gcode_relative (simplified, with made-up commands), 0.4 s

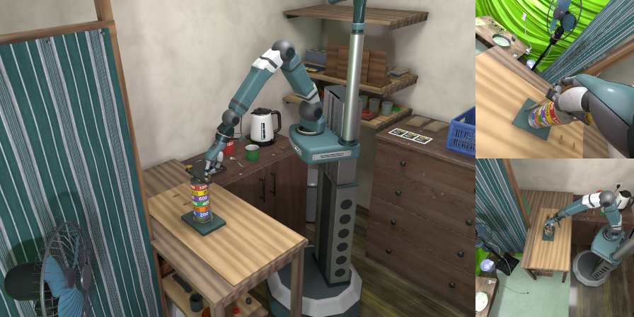R 541 217 285, -8 -4 -100, 92 38 -9, 0, tips 33 78 95, 33 108 122, 5 40 64. Base. Camera 660 1691 1116, -13 -88 -46, -98 17 -5

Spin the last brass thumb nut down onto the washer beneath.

G91 G1 X-5.6 Y-22.3 Z-0.3 A0.0 B0.1 C-2.2 S0.0
M100 (index) -1.9 2.3 -1.0
M100 (base) 0.2 0.0 0.0
